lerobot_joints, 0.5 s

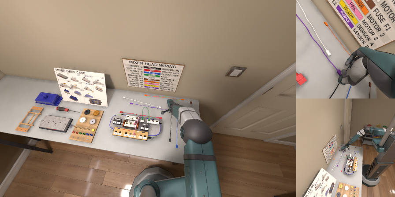R joints -78 77 69 -3 -7, 188 672 38, 7 0 -100, 11 99 0, 9, tips 17 29 107, 18 63 108, 6 44 74. Torso joints 813. Base. Head 82 58. Camera -51 242 930, 7 52 -85, 99 -14 0
{"j1.pos": -78.3, "j2.pos": 76.8, "j3.pos": 68.9, "j4.pos": -3.1, "j5.pos": -6.7, "grip.pos": 9, "thumb_x.pos": 17.2, "thumb_y.pos": 29.3, "thumb_z.pos": 106.8, "index_x.pos": 17.7, "index_y.pos": 62.7, "index_z.pos": 107.9, "middle_x.pos": 6.4, "middle_y.pos": 43.8, "middle_z.pos": 73.9, "t1.pos": 813.4, "forward.pos": 0.0, "left.pos": 0.0, "turn_left.pos": 0.0, "pan.pos": 82.0, "tilt.pos": 58.1}

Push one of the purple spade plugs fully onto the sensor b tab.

{"j1.pos": -78.1, "j2.pos": 75.4, "j3.pos": 69.7, "j4.pos": -2.6, "j5.pos": -6.9, "grip.pos": 0, "thumb_x.pos": 17.6, "thumb_y.pos": 35.5, "thumb_z.pos": 104.8, "index_x.pos": 18.9, "index_y.pos": 56.6, "index_z.pos": 106.2, "middle_x.pos": 6.4, "middle_y.pos": 43.7, "middle_z.pos": 73.7, "t1.pos": 813.4, "forward.pos": -0.1, "left.pos": 0.0, "turn_left.pos": 0.0, "pan.pos": 82.0, "tilt.pos": 58.1}
